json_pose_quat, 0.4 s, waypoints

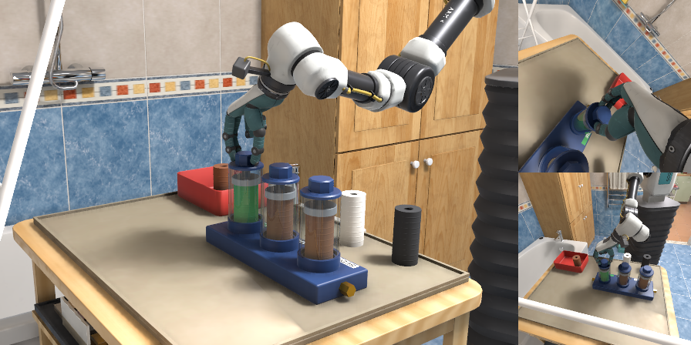R 498 -485 988, 1 0 -100, -28 -96 0, 32, tips 15 22 124, 24 69 126, 6 70 125, -10 42 59, -21 41 53. Base. Camera 1429 112 1244, -83 -50 -25, -52 85 0
{"arm": {"position": [0.498, -0.485, 0.988], "rotation": [0.000, 0.990, -0.141, 0.004], "gripper": 0.032, "thumb": [0.015, 0.022, 0.124], "index": [0.024, 0.069, 0.126], "middle": [0.006, 0.070, 0.125], "ring": [-0.010, 0.042, 0.059], "little": [-0.021, 0.041, 0.053]}, "base": [0.000, 0.000, 0.000]}

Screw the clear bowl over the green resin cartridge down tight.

{"arm": {"position": [0.497, -0.485, 0.987], "rotation": [0.000, 0.961, -0.277, -0.002], "gripper": 0.030, "middle": [0.006, 0.071, 0.125], "ring": [-0.010, 0.041, 0.059], "little": [-0.021, 0.041, 0.054]}}
